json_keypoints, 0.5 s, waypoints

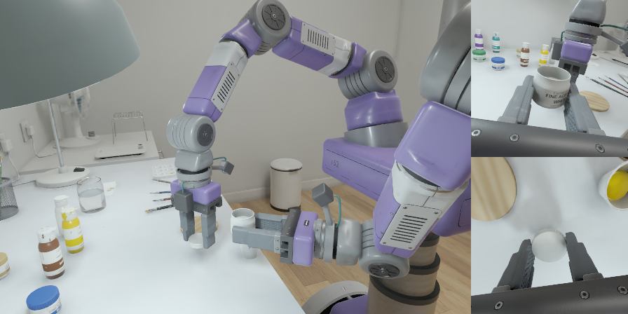R 527 -49 784, 0 0 -100, -62 78 0, 44. L 463 60 851, 80 -60 0, -60 -80 -1, 41. Camera 619 515 1130, -29 -91 -29, -95 31 -3
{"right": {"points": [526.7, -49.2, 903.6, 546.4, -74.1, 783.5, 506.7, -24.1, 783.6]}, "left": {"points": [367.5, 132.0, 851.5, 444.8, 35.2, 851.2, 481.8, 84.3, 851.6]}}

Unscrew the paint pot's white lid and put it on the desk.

{"right": {"points": [526.8, -49.2, 874.8, 547.1, -80.3, 754.8, 506.1, -17.8, 754.9]}, "left": {"points": [367.4, 132.0, 851.5, 447.7, 39.0, 851.3, 478.8, 80.4, 851.7]}}
